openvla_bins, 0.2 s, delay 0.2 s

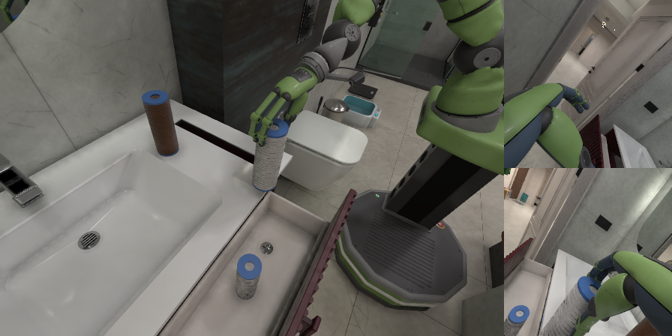R 42 -66 515, -38 80 46, -65 13 -75, 66, tips 15 -3 146, 23 79 144, 6 78 144. L 583 51 271, -96 7 27, 15 -70 70, 118, tips 15 27 141, 23 -110 144, 6 -110 144. Camera 1359, 7 -68 -73

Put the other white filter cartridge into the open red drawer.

134 138 128 128 127 125 111 128 128 128 128 128 128 128 128 128 128 128 128 128 128 128 255 128 128 128 128 128 128 128 128 128
